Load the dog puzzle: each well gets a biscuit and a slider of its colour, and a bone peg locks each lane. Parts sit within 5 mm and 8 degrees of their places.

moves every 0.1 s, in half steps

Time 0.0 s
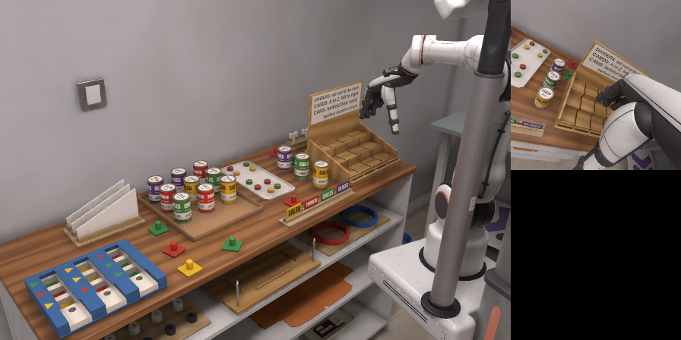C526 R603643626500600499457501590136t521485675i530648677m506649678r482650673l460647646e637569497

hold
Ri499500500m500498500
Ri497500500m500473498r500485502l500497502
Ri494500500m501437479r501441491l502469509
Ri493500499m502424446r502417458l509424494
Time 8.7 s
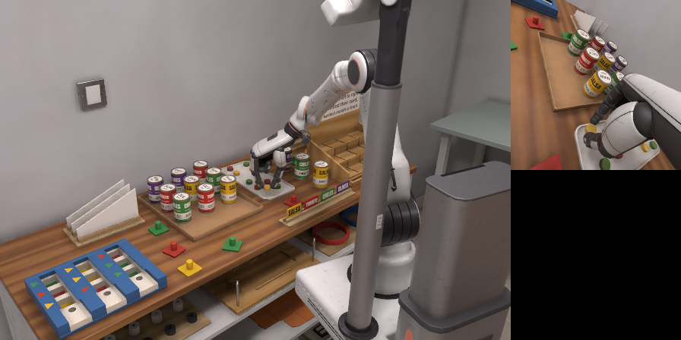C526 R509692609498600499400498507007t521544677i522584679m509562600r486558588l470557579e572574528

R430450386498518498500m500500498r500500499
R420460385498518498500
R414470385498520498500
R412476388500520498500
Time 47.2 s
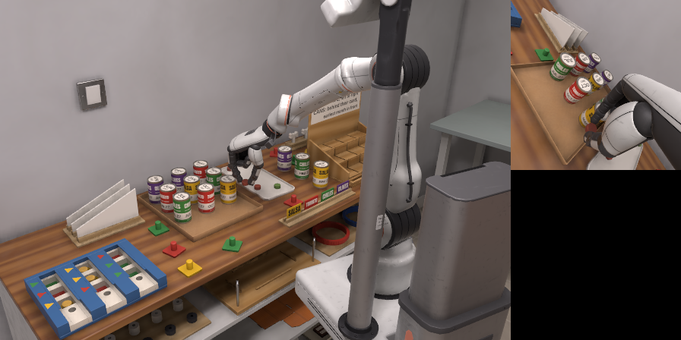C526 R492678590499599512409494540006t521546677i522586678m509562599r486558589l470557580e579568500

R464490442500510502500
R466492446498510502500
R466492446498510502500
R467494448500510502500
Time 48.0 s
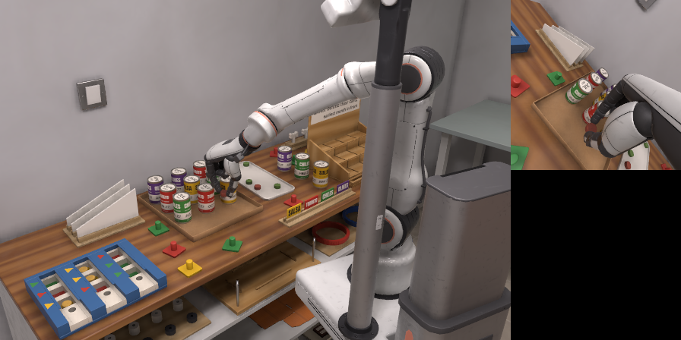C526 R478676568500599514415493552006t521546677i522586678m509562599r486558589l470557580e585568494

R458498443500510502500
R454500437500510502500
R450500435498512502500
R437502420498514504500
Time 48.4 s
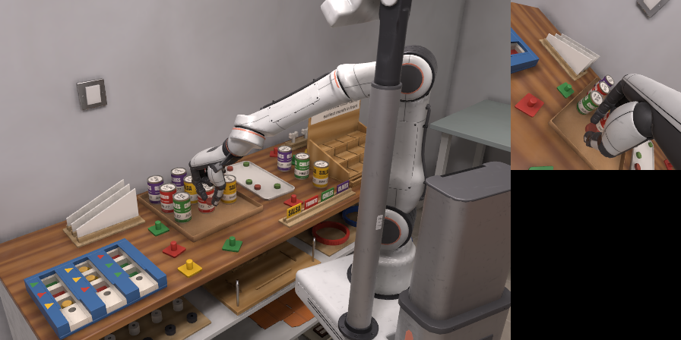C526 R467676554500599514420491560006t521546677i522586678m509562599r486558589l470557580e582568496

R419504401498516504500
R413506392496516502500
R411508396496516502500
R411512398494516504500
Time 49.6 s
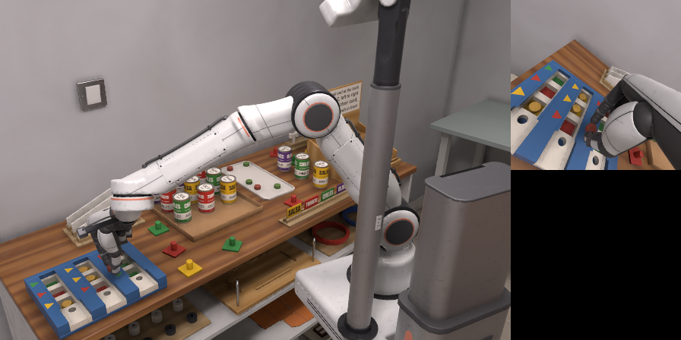C526 R410689491499600504434496575006t521546677i522586678m509562599r486558589l470557580e530585486

R470528476
R481522487
R489516493498498502500
R496508498
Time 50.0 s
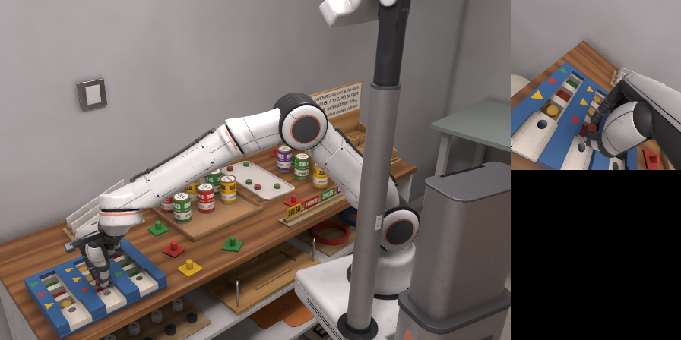C526 R405694486499600503434497575006t521546677i522586678m509562599r486558589l470557580e525590484

hold
hold
hold
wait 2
R502498502
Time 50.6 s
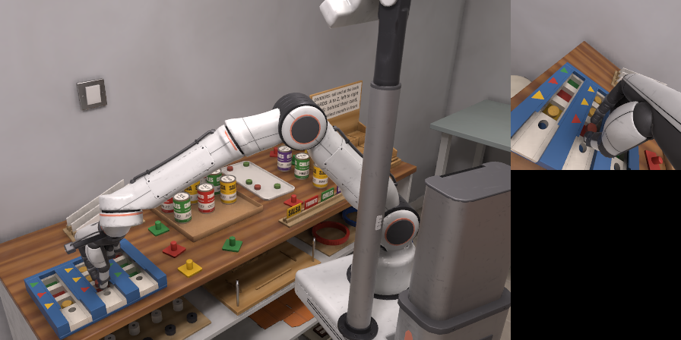C526 R405695486498600503434497575006t521546677i522586678m509562599r486558589l470557580e525590484

R502498504
hold
hold
hold
R504500498t500502500i500498500r500500499
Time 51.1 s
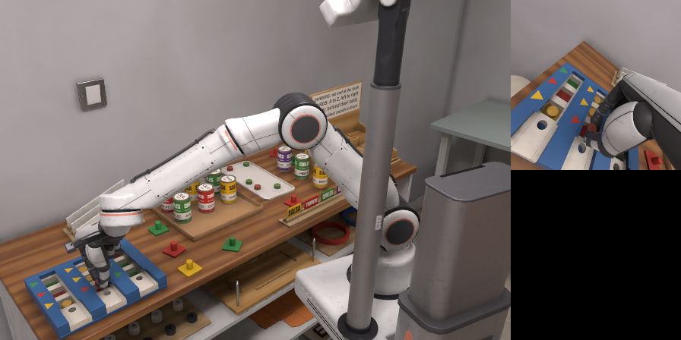C526 R405695487498600503434497575006t521546677i522586678m509562599r486558588l470557580e525589484

R506502496t500501500i500499500r500500501
Rt500499500i500501500r500500501
Rt500498500i500502500r500500501
Rt500498500i499503500r500500499
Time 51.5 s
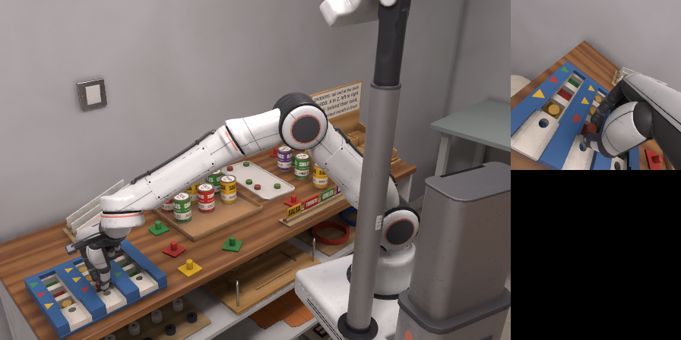C526 R405695486498600503434497575009t521544677i522587679m509562599r486558589l470557579e525589484

R500496502t500497500i499504500
R496486504496500498500t500493500i499509500m500500502r500500502l500499502
R491478511492500495500t500490500i499512500m500500503
R481484521485500485500m500500503r500500503l500499503
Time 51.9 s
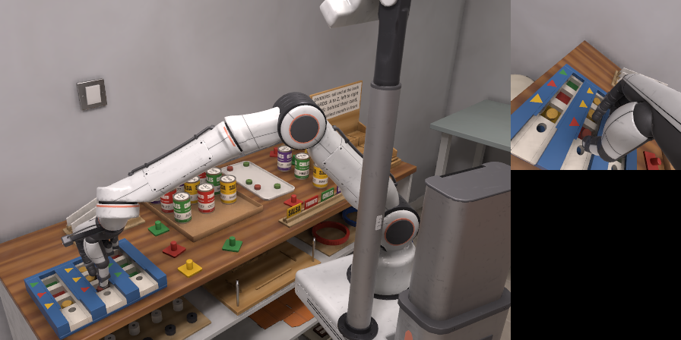C526 R404692487501600499434502575022t521535677i521597678m509562602r486558591l470556581e525590485

R478500528479500481500m500500503r499500503l500500503
R483512519483500487500m500500503
R493514509
R500512502
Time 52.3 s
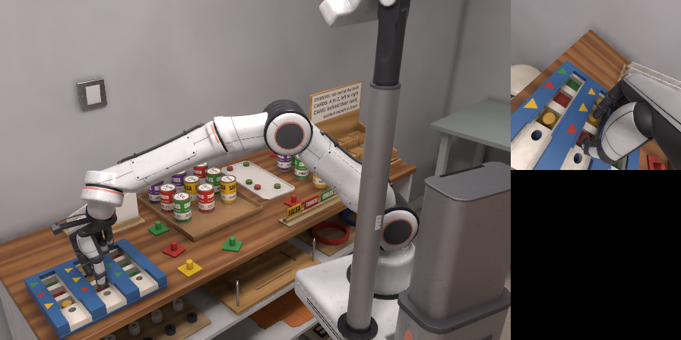C526 R401695490510599489434515574026t521533677i521600679m509561605r486558593l469556584e519595488

R502508500
R502504500l501499501
R504504500
R508504497
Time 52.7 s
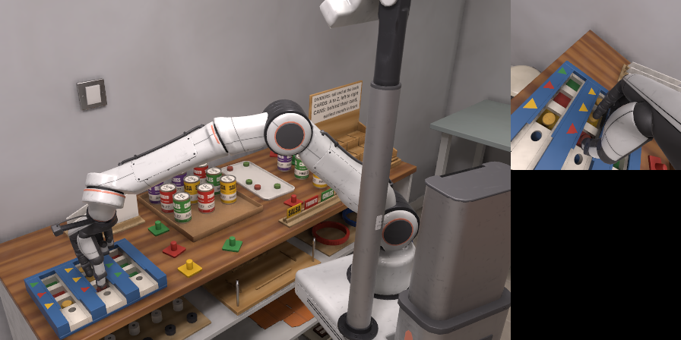C526 R401696490509599490434514574026t521533677i521600678m509561605r486557593l470555585e519595488

R514504497i500501500
hold
R508502499
R504494500
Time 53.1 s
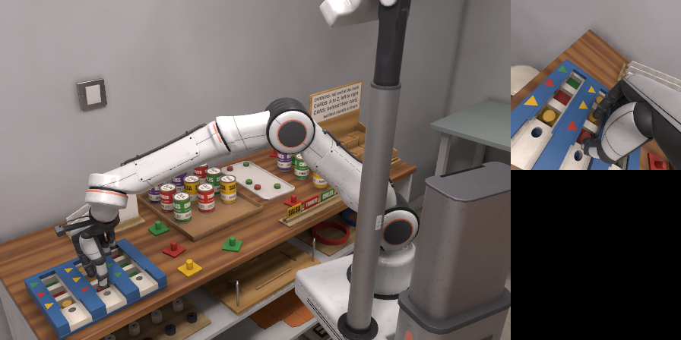C526 R402696490509599490434514574026t521533677i521600678m509562605r486557593l470555585e520594488

R504488500
R502488500
R502492500
hold
hold
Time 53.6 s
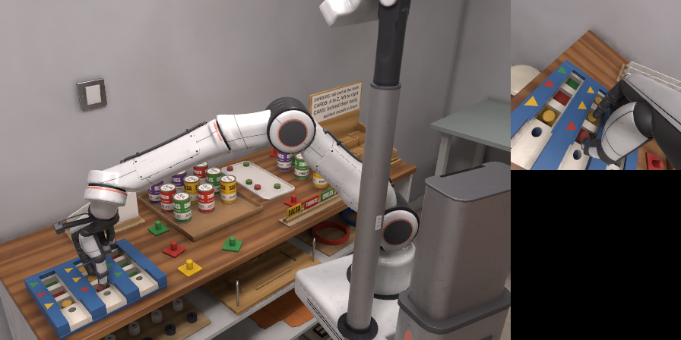C526 R402694490509599489434514574027t521533677i521601678m509562605r486557593l470555585e520593488

R505490512
R510480523500498500500
R516468537
R527462548502496502500
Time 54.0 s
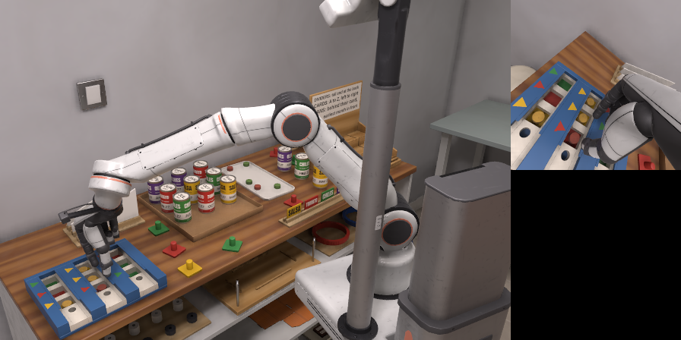C526 R405689496509599490433514573027t521533677i521601678m509562605r486557593l470555585e523591490

R545458569504494502500
R560456582504494502500
R572458591504494502500
R576466589504494502500
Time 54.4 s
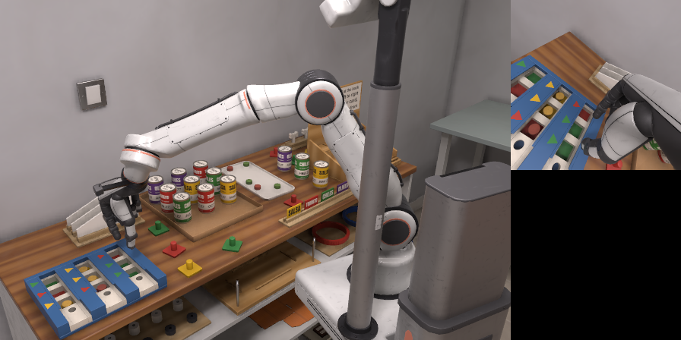C526 R417681514507599493430510570027t521533677i521601678m509562605r486557593l470555585e536581496

R576472589504492500500
R578474591504492500500
R578476589504494502500
R580478589504494502500
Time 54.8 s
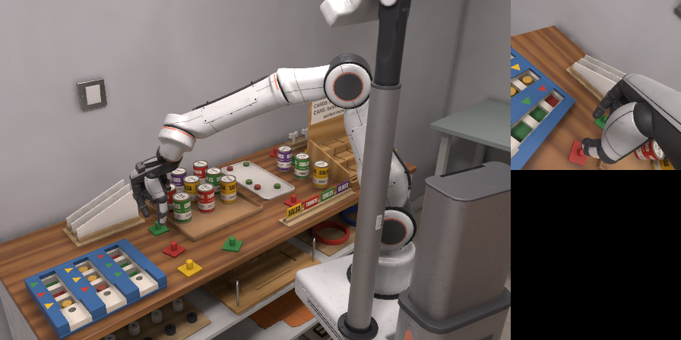C526 R434676534506600496425507566027t521533677i521601678m509562605r486557593l470555585e552573501

R578480591504494500500
R576482593504494500500
R576484591502494502500
R576486591502494502500
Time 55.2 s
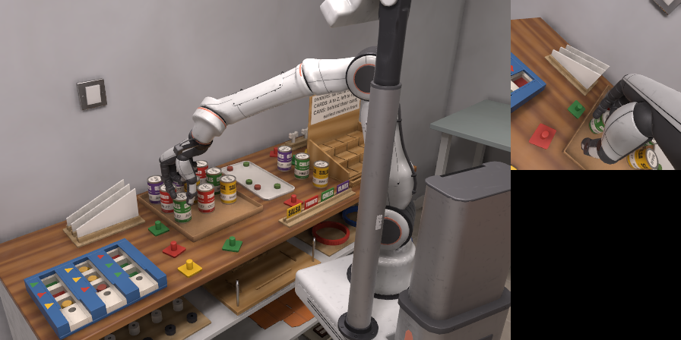C526 R450672554504600497422505562027t521533677i521601678m509562605r486557593l470555585e565569503

R578486595504494500500
R578488595504494500500
R577492597504494502500
R577496597504496502500
